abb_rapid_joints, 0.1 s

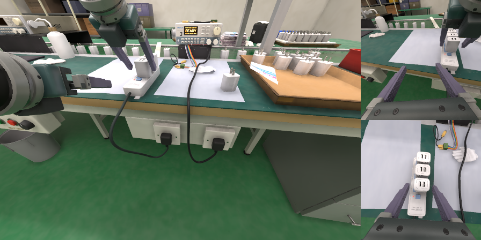R joints 73 9 -64 53 29 -93 -99, 529 -183 62, 39 -40 -83, -71 -70 0, 62. L joints 76 19 -106 90 2 -43 -86, 504 -37 51, 79 -43 -43, -47 -88 1, 80. Torso joints 423. Camera 167 -51 167, 61 -46 -65, -61 -80 0
T_ROB_R: MoveAbsJ [73.1,8.7,-63.8,53.2,28.7,-93.2,-99.4], vmax, fine, tool0;
T_ROB_R: g_MoveTo 61.8;
T_ROB_L: MoveAbsJ [76.4,19.0,-106.3,90.1,1.9,-43.3,-86.3], vmax, fine, tool0;
T_ROB_L: g_MoveTo 80.0;
Set_torso [422.5];

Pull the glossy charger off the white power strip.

T_ROB_R: MoveAbsJ [73.1,8.9,-63.8,52.9,28.7,-92.8,-99.7], vmax, fine, tool0;
T_ROB_L: MoveAbsJ [72.3,12.7,-104.5,84.2,-6.2,-38.2,-84.6], vmax, fine, tool0;
